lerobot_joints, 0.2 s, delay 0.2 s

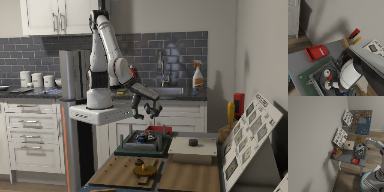R joints 27 15 116 30 64 -130, 532 -88 115, 0 0 -100, 56 83 0, 14, tips 24 42 154, 25 92 157, 9 62 105, -14 57 94, -30 56 85. Torso joints 554. Base. Camera 1460 -1108 471, -67 72 -17, 74 68 -2
{"j1.pos": 27.0, "j2.pos": 14.8, "j3.pos": 116.2, "j4.pos": 30.1, "j5.pos": 63.7, "j6.pos": -130.5, "grip.pos": 10, "thumb_x.pos": 24.3, "thumb_y.pos": 41.5, "thumb_z.pos": 154.1, "index_x.pos": 24.5, "index_y.pos": 92.0, "index_z.pos": 156.5, "middle_x.pos": 8.9, "middle_y.pos": 61.5, "middle_z.pos": 105.2, "ring_x.pos": -13.9, "ring_y.pos": 57.2, "ring_z.pos": 94.0, "little_x.pos": -30.0, "little_y.pos": 55.7, "little_z.pos": 84.7, "t1.pos": 553.7, "forward.pos": 0.0, "left.pos": 0.0, "turn_left.pos": 0.0}

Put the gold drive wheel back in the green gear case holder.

{"j1.pos": 27.3, "j2.pos": 18.4, "j3.pos": 117.6, "j4.pos": 34.1, "j5.pos": 59.9, "j6.pos": -134.2, "grip.pos": 6, "thumb_x.pos": 24.5, "thumb_y.pos": 46.7, "thumb_z.pos": 153.0, "index_x.pos": 24.8, "index_y.pos": 86.9, "index_z.pos": 154.7, "middle_x.pos": 8.9, "middle_y.pos": 61.5, "middle_z.pos": 101.8, "ring_x.pos": -13.9, "ring_y.pos": 57.2, "ring_z.pos": 90.6, "little_x.pos": -30.0, "little_y.pos": 55.7, "little_z.pos": 82.3, "t1.pos": 553.7, "forward.pos": 0.1, "left.pos": 0.2, "turn_left.pos": 0.0}
